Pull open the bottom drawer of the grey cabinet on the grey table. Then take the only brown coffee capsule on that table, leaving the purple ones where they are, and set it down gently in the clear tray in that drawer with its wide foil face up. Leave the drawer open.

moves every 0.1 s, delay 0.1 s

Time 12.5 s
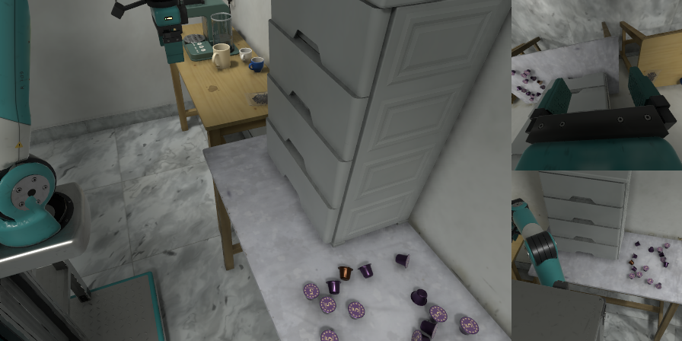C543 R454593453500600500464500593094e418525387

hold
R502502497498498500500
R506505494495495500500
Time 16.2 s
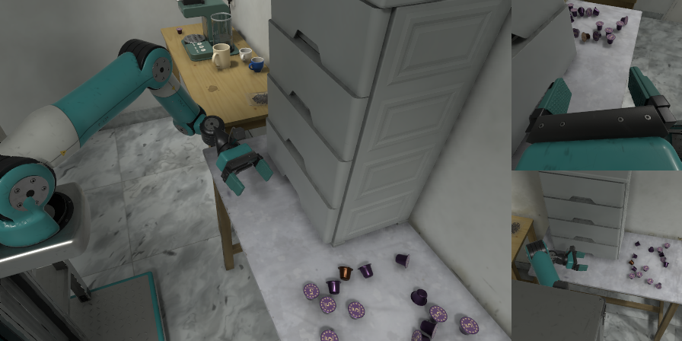C543 R507663408562532428431480431094e445588429

R517520504487486503500
R516520504487487503500
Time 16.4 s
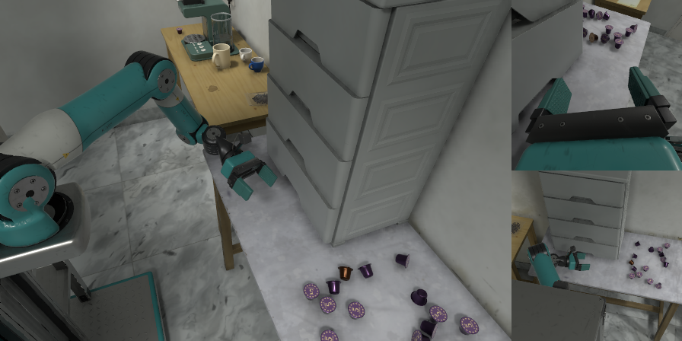C543 R511667408569527433439471426094e446595429

R516522504487488503500
R517522504488488502500
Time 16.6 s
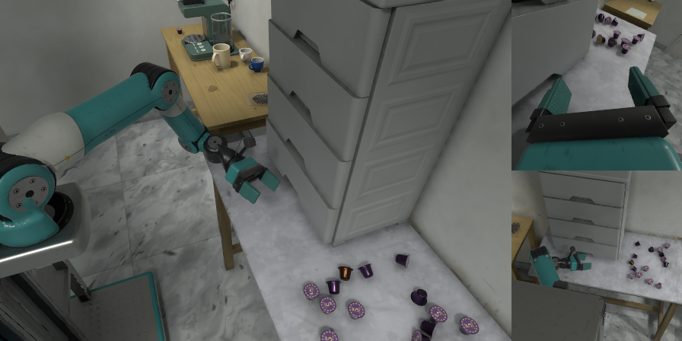C543 R515672409574522437447462424094e447602429

R515520504490491501500
R513518502493494501500
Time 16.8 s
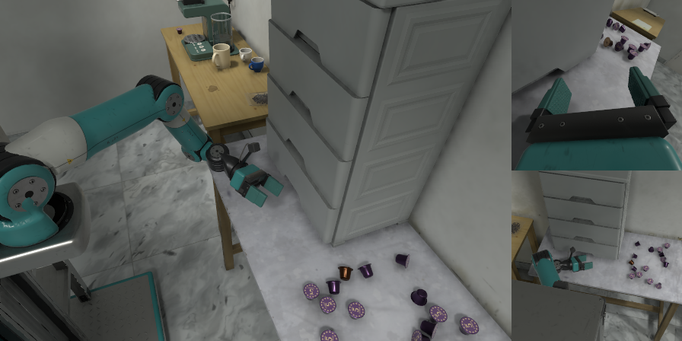C543 R519678410580517442455453424094e449613427

R509513501496496501500
hold
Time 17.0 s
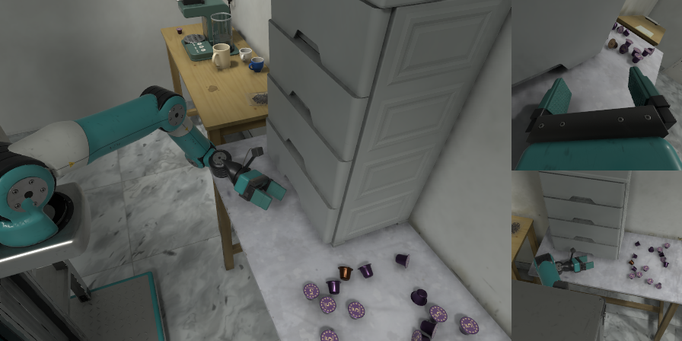C543 R521681410581516444457451424094e449616427

R501501500
R500500500
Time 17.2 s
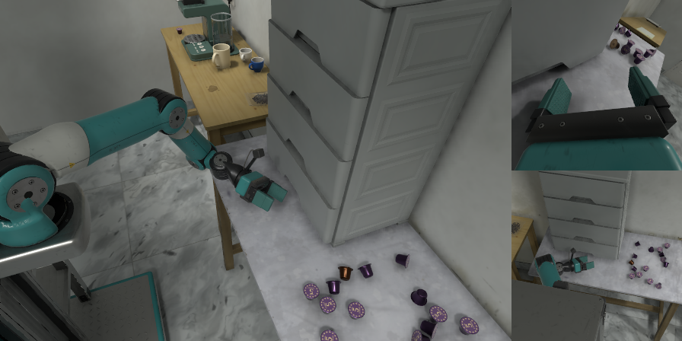C543 R522681410582516444458450424094e450618426

hold
R504501501
R511504502
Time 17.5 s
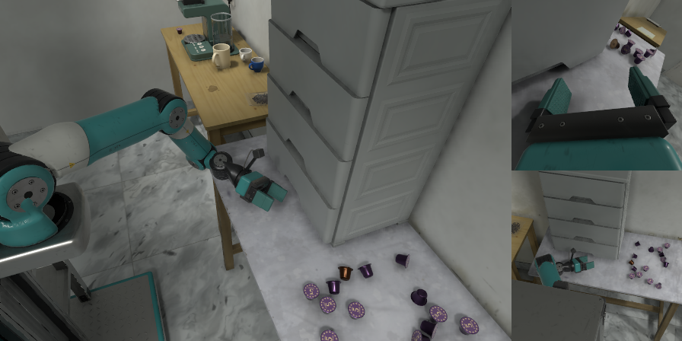C543 R522681411582516444458450424094e450618426

R515505501
R517503501
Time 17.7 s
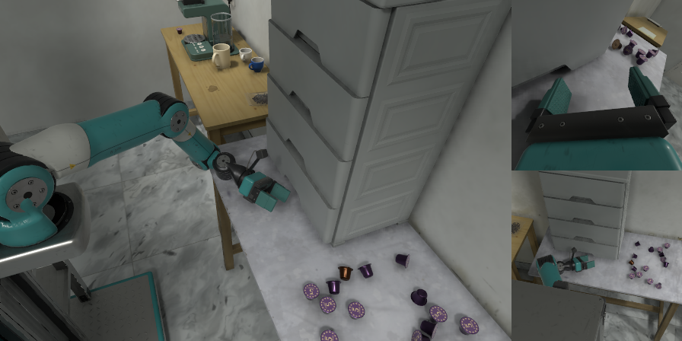C543 R525682411581516444458450424094e451620425

R515501499
R513500496
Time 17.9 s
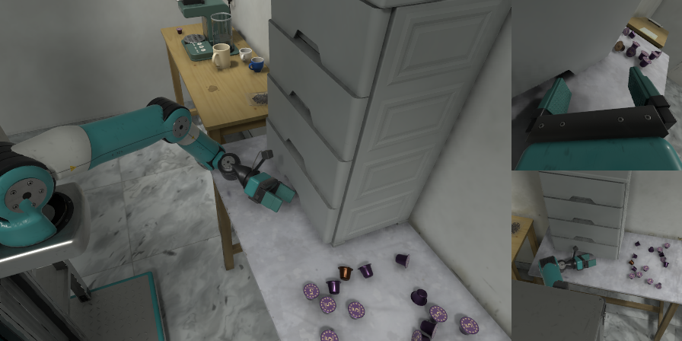C543 R528683411581516444458450424094e452622424

R510500494
R507500492
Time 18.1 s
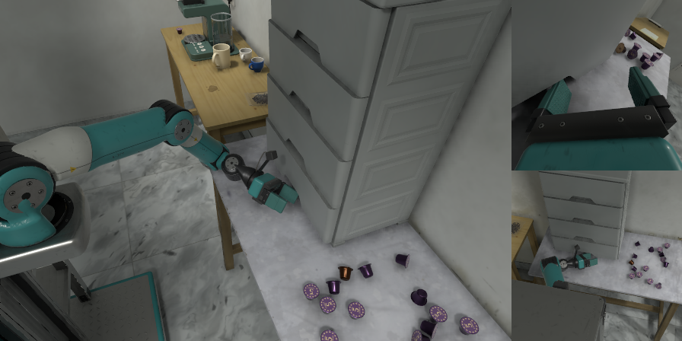C543 R531683410581516444458450424094e454623422

R504500493
R503500494
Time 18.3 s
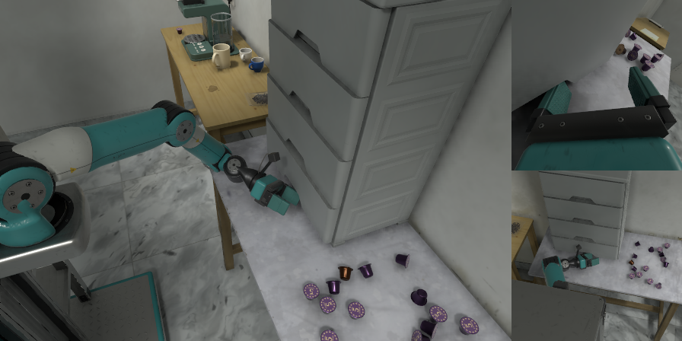C543 R532683408582516444458450424094e455623421

R500499494
R495499495
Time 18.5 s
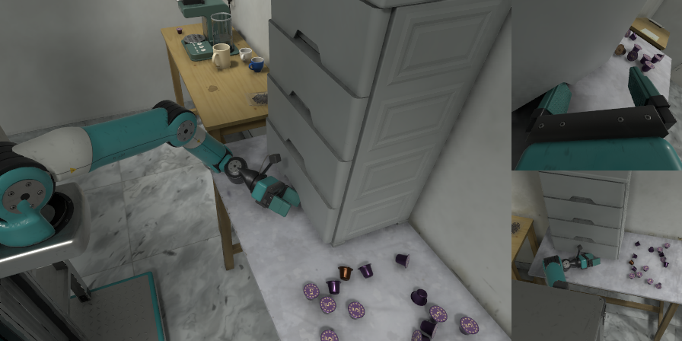C543 R533683407582516445458450424094e456622421

R488499492
R481498490
